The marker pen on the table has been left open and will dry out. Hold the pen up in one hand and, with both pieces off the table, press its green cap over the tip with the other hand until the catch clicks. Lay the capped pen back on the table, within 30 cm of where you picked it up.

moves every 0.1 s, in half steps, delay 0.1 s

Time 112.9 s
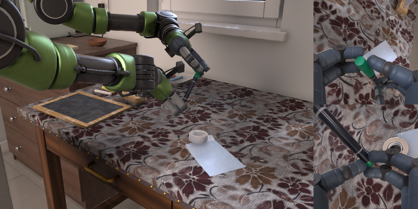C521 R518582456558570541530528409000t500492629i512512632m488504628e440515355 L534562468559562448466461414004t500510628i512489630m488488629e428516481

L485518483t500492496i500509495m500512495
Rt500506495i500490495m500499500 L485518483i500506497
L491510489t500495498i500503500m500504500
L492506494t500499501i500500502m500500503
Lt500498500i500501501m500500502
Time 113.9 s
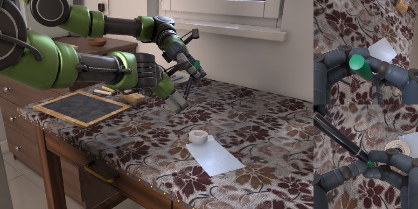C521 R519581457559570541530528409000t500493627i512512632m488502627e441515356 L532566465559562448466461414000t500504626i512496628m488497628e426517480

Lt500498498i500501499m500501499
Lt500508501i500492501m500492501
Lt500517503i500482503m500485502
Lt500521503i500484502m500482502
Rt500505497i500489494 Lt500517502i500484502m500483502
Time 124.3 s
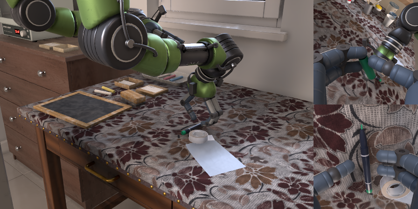C521 R533600467500600500568500426029t500476629i512522631m488522631e480526400 L520549498582537456467468411003t500511629i512493630m488489630e413521485

hold
R500504500t500503499i500498499m500498499
R500508500t500501500i500499500m500499500
R500512500t500504498i500497499m500497499
R500512500t500500501i500500501m500500501
R498510500t500502500i500499500m500499500
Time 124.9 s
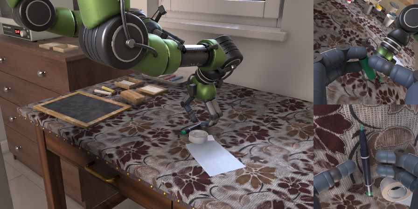C521 R533602468500600500568500426025t500479628i512521630m488521630e480526400 L520549498582537456467468411003t500511629i512493630m488489630e413521485

R498508500t500499501
R498508500
R500508500
R500508498500500502500
R500508498
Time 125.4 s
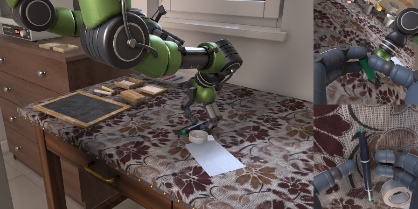C521 R533604468500600500568500426025t500479629i512520630m488520630e480526401 L520549498582537456467468411003t500511629i512493630m488489630e413521485

R498510498
R500498500500500500500
R500498498t500499502
hold
Rt500499502
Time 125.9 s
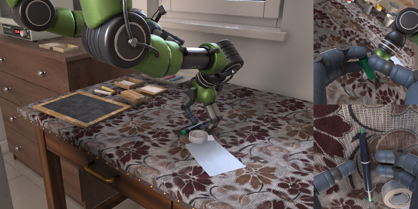C521 R533604468499600501568501427025t500479629i512520630m488520630e481526401 L520549498582537456467468411003t500511629i512493630m488489630e413521485

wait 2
Rt500502501i500498501m500498501
Rt500505500i500496500m500496500
Ri500495500m500495500
Rt500506500i500495500m500495500
Rt500505500i500495500m500495500
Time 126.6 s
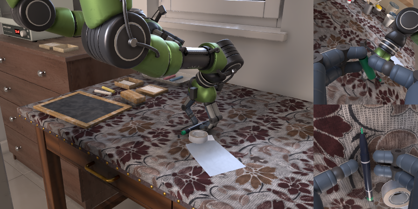C521 R533604468499600501568501427018t500482630i512517630m488517630e481526401 L520549498582537456467468411003t500511629i512493630m488489630e413521485

Rt500505500i500495500m500495500
Rt500505500i500495500m500495500
Rt500500501i500495500m500498500
Rt500502499i500498499m500498499
Rt500506496i500496497m500496497
R496502498t500509494i500495496m500494496
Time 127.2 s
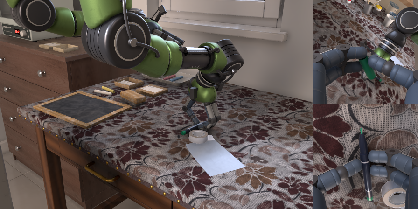C521 R533604468499600501568501426008t500487630i512512631m488512631e481526401 L520549498582537456467468411003t500511629i512493630m488489630e413521485

hold
Ri500494497m500494497
hold
Li500502499m500507495
hold
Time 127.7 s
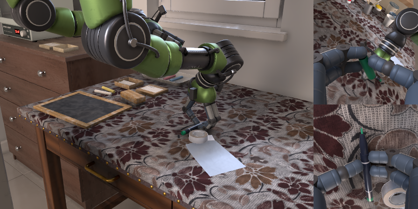C521 R533604468499600500568501426006t500488628i512512630m488512630e481526401 L520549498582537456467468411003t500511629i512493630m488489630e413521485

hold
R496496500
R494490504
R483486511
R471484518
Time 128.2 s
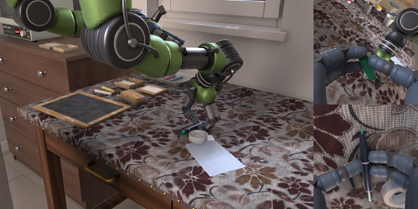C521 R532604468499600500568501426006t500488628i512512630m488512630e481526401 L520549498582537456467468411003t500512629i512493630m488489630e413521485

R458488527
R452494533
R456502529
R467508522t500506498i500495498m500495498
R479510513t500502499i500498499m500498499
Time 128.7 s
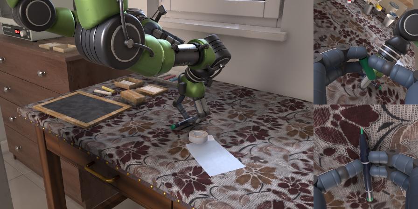C521 R525602473499600500568500427006t500488628i512512630m488512630e478526400 L520549498582537456467468411003t500512629i512493630m488489630e413521485

R488508505t500499500i500501500m500501500
R494504502t500498500i500502500m500502500
Rt500497500i500503500m500503500
Rt500496500i500504500m500504500
Rt500491500i500509500m500508500
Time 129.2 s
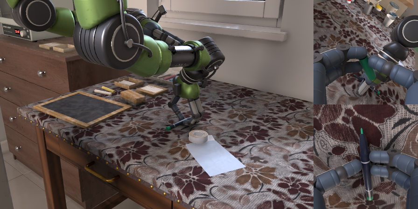C521 R522604475499600500568501426011t500486629i512514630m488514630e478526400 L520549498582537456467468411003t500512629i512493630m488489630e413521485

R500496498
R498492498m500506500
R496482498500502500500
R492472494500506498500
R485470487500516498500
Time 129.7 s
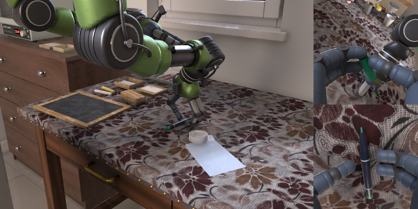C521 R522603475499600500568501426028t500477629i512522631m488522631e477526400 L520549498582537456467468411003t500512629i512493630m488489630e413521485

R475476478500526500500
R466486470500536500500
R460492465500544500500
R456496461500546500500
R456498463500546500500
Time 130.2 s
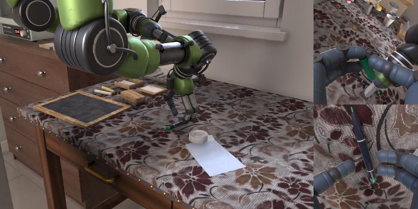C521 R517598471500600500552500415029t500477629i512522631m488523631e470527392 L520549498582537456467468411003t500512629i512493630m488489630e413521485

R462504466500540500500
R470508474500534498500
R481512483498522498500
R489510491
R496508496500504500500
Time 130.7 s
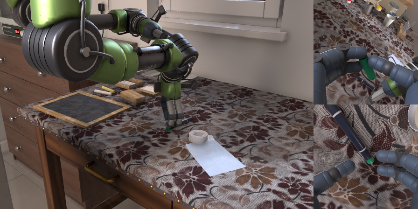C521 R510600464500600500526500403029t500477629i512522631m488523631e461526381 L520549498582537456467468411003t500512629i512493630m488489630e413521485

hold
hold
hold
Rt500503500i500496500m500496500
R496502498t500502499i500498499m500498499
R496508498t500502500i500497500m500497500
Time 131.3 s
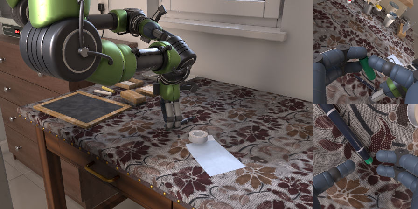C521 R509601464500600500524500403026t500478629i512521631m488521631e461526381 L520549498582537456467468411003t500512629i512493630m488489630e413521485

R496512498500502500500t500502499i500498499m500498499
R498512498t500505498i500496499m500496499
R498510498t500501500i500499500m500499500
R498510498t500503499i500497499m500497499
R498508498t500498502i500501501m500501501
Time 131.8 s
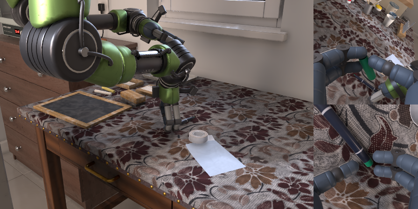C521 R509603464500600500523500403019t500482628i512518630m488518630e461526381 L520549498582537456467468411003t500512629i512493630m488489630e413521485

R498508500
R498508500
R498508500
R498510498
R500498500t500498502
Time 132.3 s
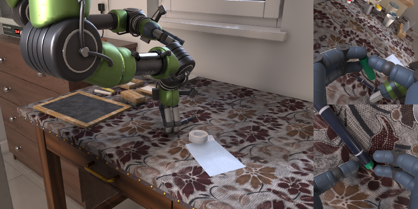C521 R509604464500600500523500403020t500482628i512518630m488519630e461526381 L519549498582537456467468411003t500512629i512493630m488489630e413521485

R500498498
hold
Rt500497502
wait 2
Rt500501501i500498500m500498500
Rt500504501i500495500m500495500
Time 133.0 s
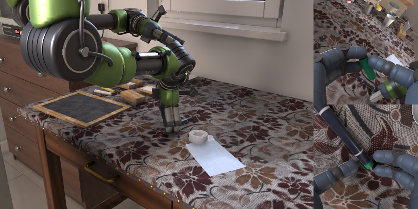C521 R509604464500600500523500403021t500481629i512518630m488519630e461526381 L520549498582537456467468411003t500512629i512493630m488489630e413521485

Rt500505500
R498502498t500505500i500495500m500495500
Rt500505500i500495500m500495500
Rt500505500i500495500m500495500
Rt500504500i500495500m500495500
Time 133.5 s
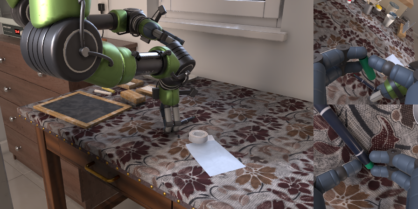C521 R509604464500600500523500403009t500487629i512513631m488513631e461526381 L520549498582537456467468411003t500512629i512493630m488489630e413521485

Rt500499500i500501500m500495500
Ri500501499m500495500
Rt500501500i500499499m500497499
Rt500504499i500496499
Rt500507497i500493498m500497497
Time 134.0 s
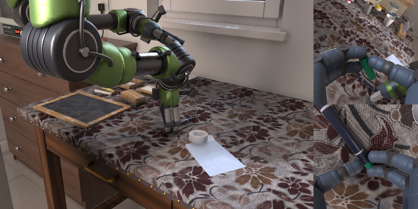C521 R509604464500600500523500403004t500488629i512512631m488507631e461526381 L520549498582537456467468411003t500512629i512493630m488489630e413521485

Rt500509495i500492496m500495496
hold
Rt500505497i500493497m500497499
Rt500504498m500499500
hold
hold
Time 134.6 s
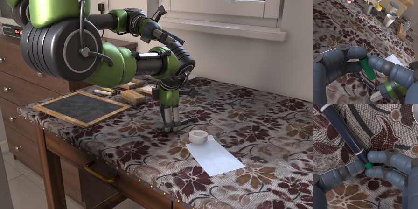C521 R509604464500600500523500403001t500490628i512511631m488506629e461526381 L520549498582537456467468411003t500512629i512493630m488489630e413521485

R498496498 L502502494498500502500
R498490498 L505508488496500506500
R498476498 L513516479491500511500
R496462496502498498500 L518522471487498517500
R491444489508498493500 L524528463483498521500
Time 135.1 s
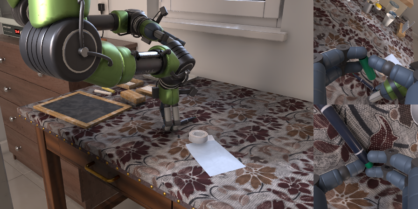C521 R509603464500600500523500403001t500490628i512511631m488506630e461526381 L521550496581538455467465412003t500512629i512493630m488489630e413521485

R483432481513496487500 L527532460481498523500
R474426470519492479500 L529532458479498523500
R468424462524490473500t500505497i500493495 L529532458481498523500
R467426458526490472500t500506496i500492495m500498499 L527532460481498523500
R468430462526490472500t500507496i500491495 L524528463483498521500
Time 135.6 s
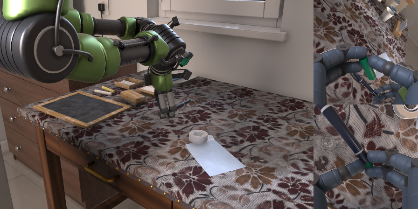C521 R505588459513598512529508404001t500490628i512510631m488506630e450521365 L527558487574545450477447418003t500512629i512493630m488489630e420519485

R474444470519492477500i500491495m500497499 L518524471485498517500
R481462479515494483500 L513516479491498511500
R489478487t500506497i500492495m500498500 L507510488496498508500
Rt500505498i500493496m500499500 L502504496498500504500
hold
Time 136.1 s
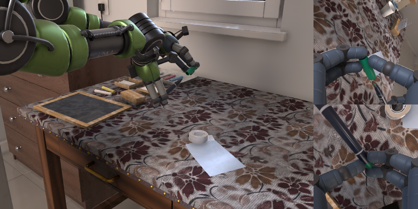C521 R501578454525594524534515407000t500491628i512510631m488506630e443515355 L530562482569548447484439423003t500512629i512493630m488489630e423517485

hold
hold
L494498496
L490496493
L485498489m500506497
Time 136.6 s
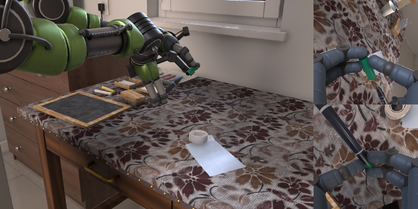C521 R500578454525594524535515407001t500490629i512510631m488506630e443515354 L530562482569549446484438423003t500512629i512493630m488489630e424517486

L481498485500502500500
L479502483
L479504481
L481508481
L481508479
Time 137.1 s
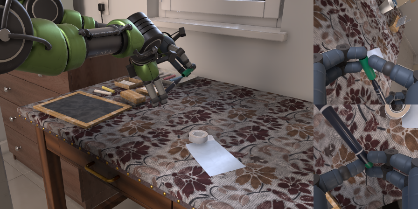C521 R500578454525594524535515407001t500490629i512510631m488506630e443515354 L527563479568549446483438423003t500512629i512493630m488489630e420519483

L481508481
L481508481
Rt500505497i500492495m500500501 L481508481
L481508481
L481510479
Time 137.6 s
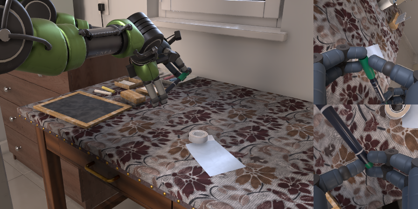C521 R500578454525594524535515407001t500490629i512510631m488506631e443515354 L523565475568549446483438423003t500512629i512493630m488489630e415522480

Rt500506496m500499499 L481510479t500494497i500503499m500508496
Rt500505497 L481508481t500495498i500502499m500507496
L479510479i500503499
Rt500506497i500491494m500498499 L477512477t500494497i500504498m500508495
Rt500506496i500490493m500496498 L476514474t500494496i500505497m500509494
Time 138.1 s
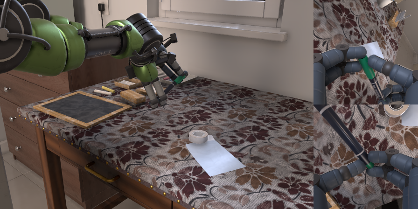C521 R500579453525594524535514407001t500492628i512512631m488508631e443515353 L520566472569548446483438423003t500511629i512492631m488488630e411523478

Ri500489493 L476514474t500494496m500510494
Rt500506496i500490496m500493495 L478514475500502502500t500493495i500507496m500508497
Rt500505497i500490496 L481514479
L483514481
hold
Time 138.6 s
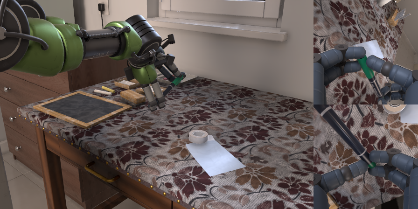C521 R499580452524594523534514407000t500494626i512513631m488510632e443514353 L519566470569548446483439423003t500509627i512491630m488488631e410524477

hold
L489510487
L493508492
R511486515 L500504500
L507500508
L511496515
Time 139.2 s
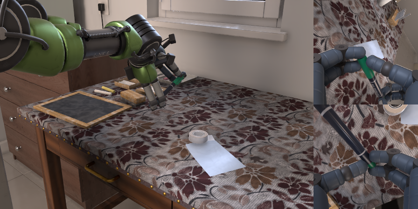C521 R500579453525594524534515407000t500494627i512513631m488509632e443515353 L520566471569549446483439423002t500509627i512491630m488488631e412523478

L513494515
L511494513
Ri500491496m500495497 L507494508
Lt500496498i500504498m500506497
hold
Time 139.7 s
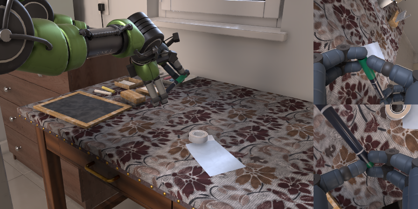C521 R501578454526594525535515407000t500492627i512511631m488506630e443515354 L522566473568549446483438423002t500510628i512494630m488488631e414522479

Lt500494497m500507497
Lt500493496i500504498
Lm500508497
Rt500506496m500497499 Lm500508496
L500496502t500496498i500502499m500504498
Lt500501500i500499500m500500499
Lt500502500i500498500m500498500
Lt500503500i500497500m500497500
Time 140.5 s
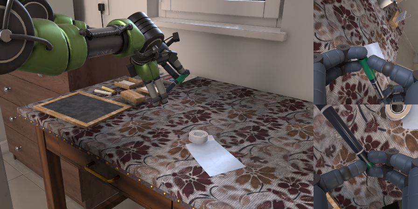C521 R501578454525594525535515407000t500492627i512511631m488506631e443515354 L522566474568549446483438423004t500511628i512493630m488488631e414522479

Lt500503500i500496500m500496500
Rt500504498i500494497m500500499 Lt500508500i500489500m500492499
Lt500513500i500483500m500488499
Rt500504497 Lt500512501
Rm500499500 Lm500494500
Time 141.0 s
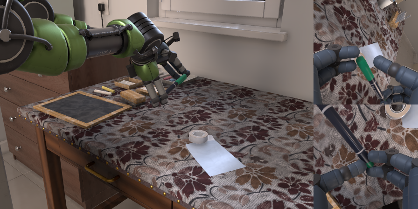C521 R500578454525594524535515407000t500492627i512511631m488507631e443515354 L522565474568549446483438423025t500522628i512480630m488478630e414522479

hold
hold
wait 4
L496498500
L494494506
L489488513
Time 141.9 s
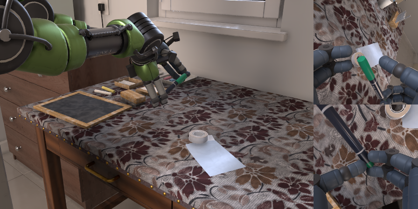C521 R500578454525594524535515407000t500492627i512511631m488507631e443515354 L522565474568549446483438423035t500527629i512474630m488474630e414522479

R498504500498500502500 L483478523
R496512504496502506500 L476470533
R494528508489502511500 L472466534
R489546513481502519500t500505497i500493496m500500501 L472464534
R487560517474504524500 L472464526
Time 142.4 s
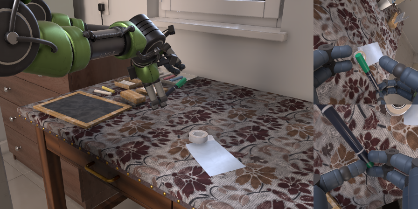C521 R500581455521596521533513407000t500492627i512511631m488507631e445516356 L518560480568549446483438423035t500527629i512474630m488474630e412522480

R485572519472504528500 L474464524
R485574517474504528500t500505496m500499499 L477468519
R487572515478502525500t500505497 L479474515
R489564509485502517500t500506496 L485482509
R494556506491502509500i500492495
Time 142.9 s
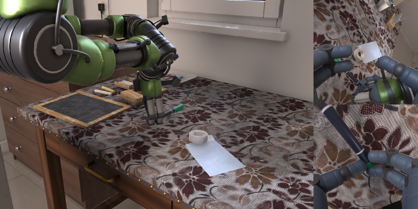C521 R497596458503600503530502405000t500492627i512511631m488507631e454523368 L513554485568549446483438423035t500527629i512474630m488474630e408523480

R496542502t500503498i500496498 L496494502
R498526498t500499500i500499500
R500514498t500498500i500501500m500502500
Rt500497500i500503500m500503500
Rt500496500i500504500m500505500 L498500498
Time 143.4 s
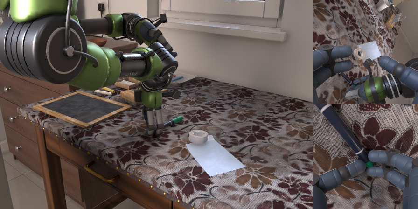C521 R496604458500600500529500404002t500491627i512512632m488508631e457524372 L513553485568549446483438423035t500527629i512474630m488474630e408524480

Rt500491501i500508500m500512500
R498500500t500487502i500508500m500513500
Rt500491502i500506499m500509500
hold
hold
